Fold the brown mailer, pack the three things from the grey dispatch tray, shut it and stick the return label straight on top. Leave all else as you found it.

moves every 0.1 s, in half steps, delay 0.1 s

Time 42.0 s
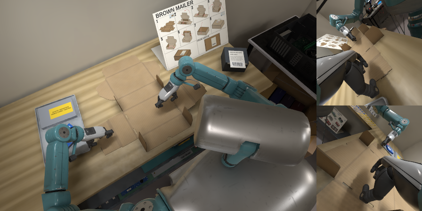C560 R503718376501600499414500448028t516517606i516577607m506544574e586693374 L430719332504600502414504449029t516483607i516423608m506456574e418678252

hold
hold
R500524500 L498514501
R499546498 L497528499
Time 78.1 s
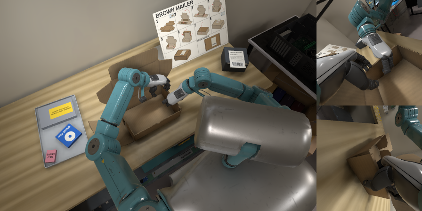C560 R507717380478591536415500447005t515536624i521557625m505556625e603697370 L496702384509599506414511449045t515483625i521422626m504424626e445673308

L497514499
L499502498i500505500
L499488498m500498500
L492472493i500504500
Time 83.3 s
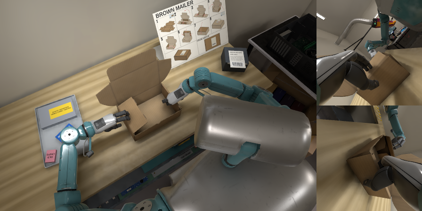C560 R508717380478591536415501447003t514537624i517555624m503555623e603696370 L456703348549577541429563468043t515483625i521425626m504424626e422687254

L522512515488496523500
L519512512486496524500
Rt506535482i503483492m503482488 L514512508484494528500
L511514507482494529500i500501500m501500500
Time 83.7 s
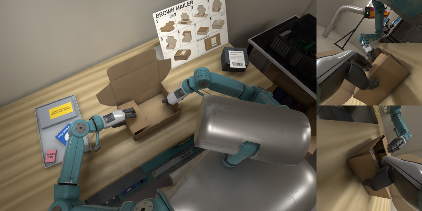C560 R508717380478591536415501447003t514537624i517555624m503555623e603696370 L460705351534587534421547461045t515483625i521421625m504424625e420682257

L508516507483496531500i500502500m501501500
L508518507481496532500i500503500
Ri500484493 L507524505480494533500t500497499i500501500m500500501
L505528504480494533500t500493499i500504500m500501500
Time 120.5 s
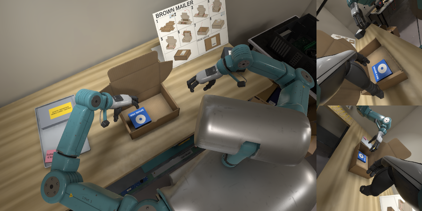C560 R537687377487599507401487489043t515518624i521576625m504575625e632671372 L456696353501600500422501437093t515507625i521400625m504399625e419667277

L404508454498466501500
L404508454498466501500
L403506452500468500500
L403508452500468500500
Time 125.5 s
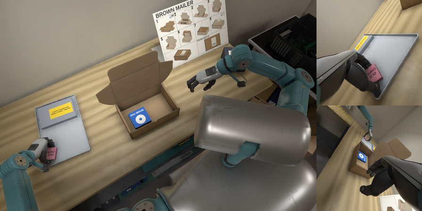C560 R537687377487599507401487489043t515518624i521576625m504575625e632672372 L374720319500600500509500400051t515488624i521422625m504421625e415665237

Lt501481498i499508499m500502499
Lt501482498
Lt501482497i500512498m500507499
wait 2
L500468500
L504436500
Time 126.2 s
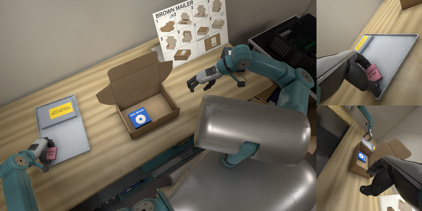C560 R537687377487599507401487489043t515518624i521576625m504575625e632672372 L374720319500600500509500400050t515486624i521421625m504420625e415665237

L521420509501498502500
L545428518
L572444528500496500500
L593460534499494498500
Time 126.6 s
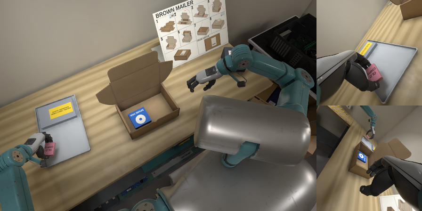C560 R537687377487599507401487489043t515518624i521576625m504575625e632672372 L379706321500600500510500400050t515486624i521421625m504420625e414660235

L604470537499494498500
L605472538500494500500e498492508
L606474540
L606476540502502499500
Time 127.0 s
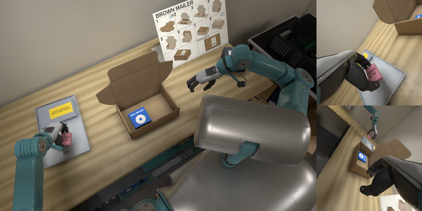C560 R537687377487599507401487489043t515518624i521576625m504575625e632671372 L399699328500600500514500401050t515486624i521421625m504420625e414658234

L607484537501514497500
L605490538499524498500
L606496540499520498500
L607498544500508500500
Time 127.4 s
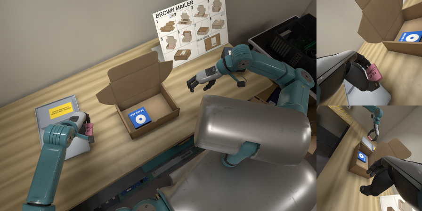C560 R537687377487599507401488489043t515518624i521576625m504575625e632671372 L422695337500600500506500400050t515486624i521421625m504420625e413660242

L604500548500492500500e504518579
L604498551502480499500e510514593
L604498551502476499500
L605500553500474500500
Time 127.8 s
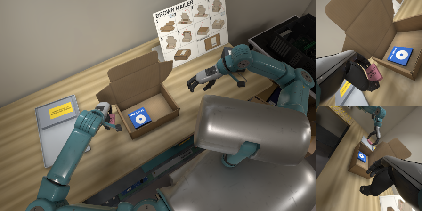C560 R537687377487599507401488489043t515518624i521576625m504575625e632671372 L444695347500600500509500400050t515486624i521421625m504420625e414664259

L605500553500474500500
L605498553500474500500
L602498552502472499500
L602502552502472499500e578498610
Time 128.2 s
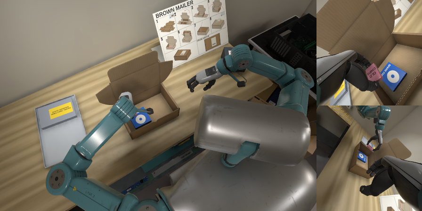C560 R537687377487599507401488489043t515518624i521576625m504575625e632672372 L465695359500600500527500404050t515486624i521421625m504420625e423668284

L601510550500474500500
L593524545500478500500e579492581
L564552530500486500500e551500544
L530576515502492499500e525520511
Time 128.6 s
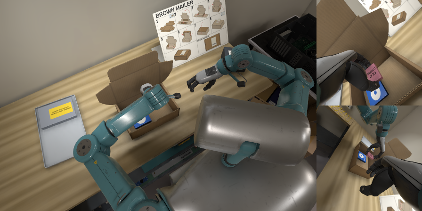C560 R537687377487599507401488489043t515518624i521576625m504575625e632672372 L486697369500600500545500411050t515486624i521421625m504420625e439667306

L507592505e508540491
L500592500
L499572498
L500546500
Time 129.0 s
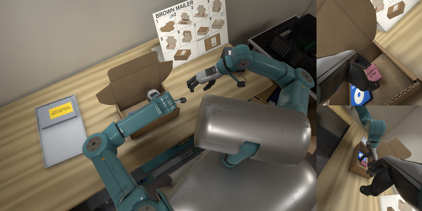C560 R537687377487599507401487489043t515518624i521576625m504575625e632671372 L490714371500600500549500413050t515486624i521421625m504421625e443674306

L500522500
hold
hold
R470500520500494500500 L500500500498500501500t500486498i499508499m500504499
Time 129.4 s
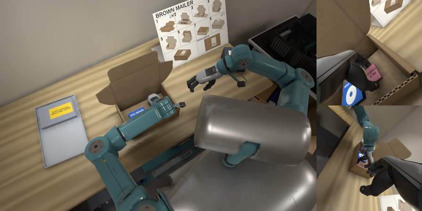C560 R537687377487599507401487489043t515518624i521576625m504575625e632671372 L490721371501600501548500412050t515486624i521421625m504421625e443677304

R440500540500486500500 L500494500t500495500i500503500m500502500
R422502550499482498500 L498464501500500500500t500501500i500499500m500499500
R428500544500484500500 L500428500t500501500i500499500m500499500
R455498526 L502410499t500502500i500498500m500498500e494452517
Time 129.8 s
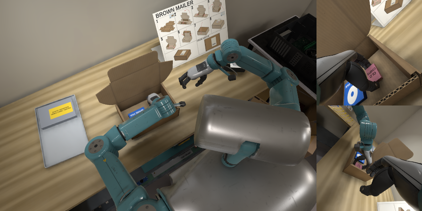C560 R527687384487599505402488481043t515518624i521576625m504575625e618676378 L490718372500600500548500413052t515487624i521421625m504420625e443676305

L499410498t500502500i500498500m500497500
L482420489t500506500i500494500m500494500
R502500499500500500500 L460436479500498500500t500505500m500496500
L433464465500496500500m500497500
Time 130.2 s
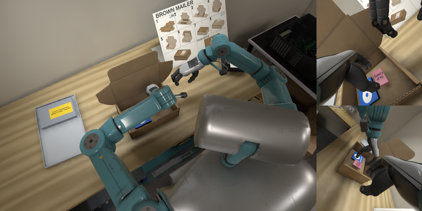C560 R521687387486599505403487478043t515518624i521576625m504575625e611677380 L489700371500600500548500412058t515490624i521417625m504416625e441666307

L413488453498494501500t500501500
L404500447498494501500e430498423
L402500446500494500500e432494415
R500500500 L402500446500494500500e440494408
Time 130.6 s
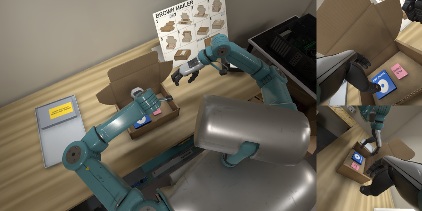C560 R521687387486599504403487478043t515518624i521576625m504575625e611677380 L472695361500600500552500414065t515493624i521414625m504414625e429665295

L402500446497492499500e448496406
L401500449498494501500e454492402
L401502453e461490400
L396500463500502500500e471490401
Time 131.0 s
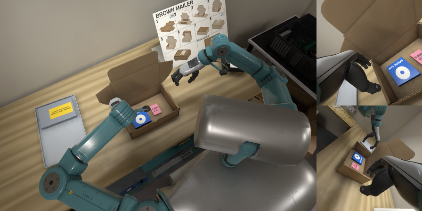C560 R521687387486599504403487478043t515518624i521576625m504575625e611677380 L452695350500600500555500417065t515493624i521414625m504414625e418664275

L393500474500506500500e479484413
L389500488500512500500
L389500500500516500500
L387500505500518500500
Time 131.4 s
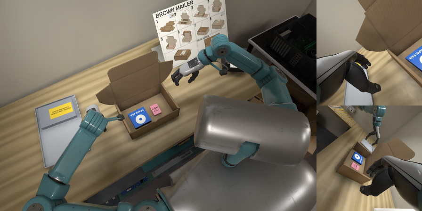C560 R521687387486599504403487478043t515518624i521576625m504575625e611677380 L429695344500600500551500414065t515493624i521414625m504414625e413661256

L390500506500518500500
L388500507501518502500
L388500507501518502500
L390504506501514502500
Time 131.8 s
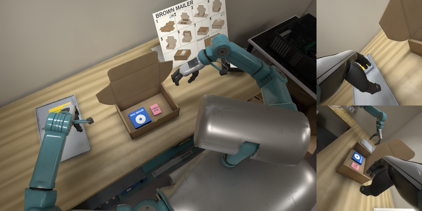C560 R521687387486599504403487478043t515518624i521576625m504575625e611677380 L406695345501600500540500408065t515493624i521414625m504414625e413659251

L390508506501508502500
L391516503500496500500
L391520503500482500500
L393528502499472503500e506498545
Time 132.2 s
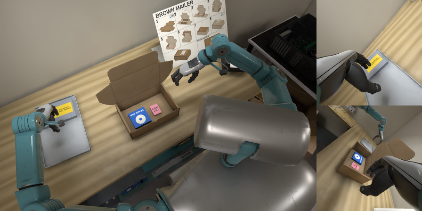C560 R521687387486599505403488478043t515518624i521576625m504575625e611677380 L382697345501600500535500406065t515493624i521414625m504414625e413660255

L400530503499466503500e508496549
L436520500499476503500
hold
hold
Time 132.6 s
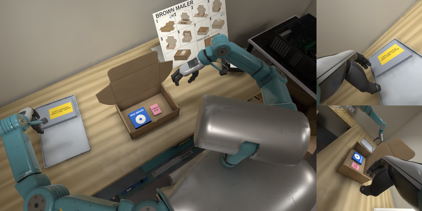C560 R521687387486599504403488478043t515518624i521576625m504575625e611677380 L363702345501600500552499415065t515493624i521414625m504414625e414660265

hold
hold
B498502495
L500500500 B491509481
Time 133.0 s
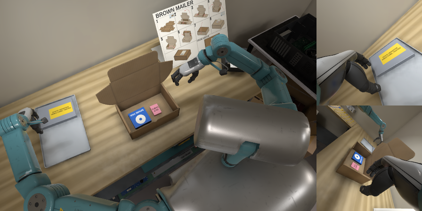C560 R521687387486599504403488478043t515518624i521576625m504575625e611677380 L363702345500600500553500415065t515493624i521414625m504414625e414660265

B483516463
B479521453
B480520455
B485514468
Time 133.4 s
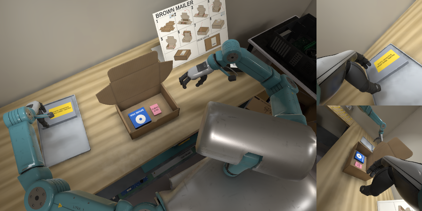C560 R532687381487599506402487487043t515518624i521576625m504575625e620677366 L370702355500600500544500410065t515493624i521414625m504414625e413660270

B494506486
hold
hold
hold
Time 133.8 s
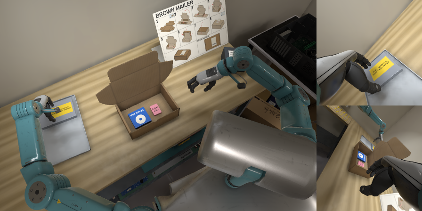C560 R537687377487599507401487493043t515518624i521576625m504575625e625677356 L374702360500600500539500408065t515493624i521414625m504414625e413660272

hold
hold
hold
Li500499500
Lt500506500i500492499m500496500
